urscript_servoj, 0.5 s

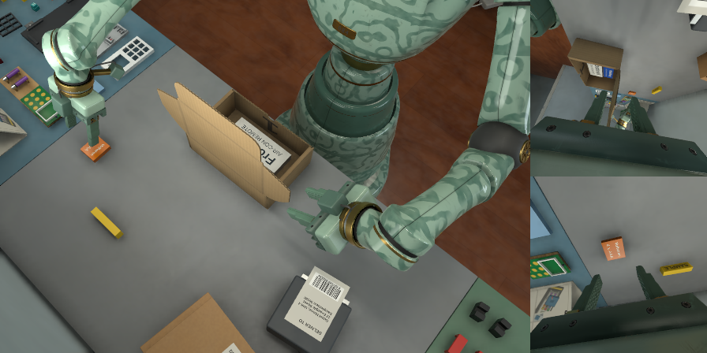R joints 62 22 -42 50 66 -87 39, 666 -292 95, 32 1 -95, -1 100 0, 61. L joints 44 29 -19 80 122 -116 -29, 526 184 189, -1 -74 -67, 100 -2 0, 40. Torso joints 357. Base. Camera 792 313 935, -32 -26 -91, -65 76 1
servoj([1.0749, 0.3803, -0.7263, 0.8681, 1.1577, -1.5238, 0.6761]) # right
rq_move(114) # right
servoj([0.7718, 0.4999, -0.3380, 1.3990, 2.1361, -2.0310, -0.5030]) # left
rq_move(162) # left
set_torso([0.357])
set_base([0.000, 0.000, 0.0000])

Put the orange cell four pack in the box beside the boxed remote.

servoj([1.1073, 0.2404, -0.7481, 0.4412, 1.0618, -1.1736, 0.3862]) # right
servoj([0.7714, 0.5000, -0.3378, 1.4003, 2.1358, -2.0307, -0.5028]) # left
set_base([0.000, 0.000, -0.0003])
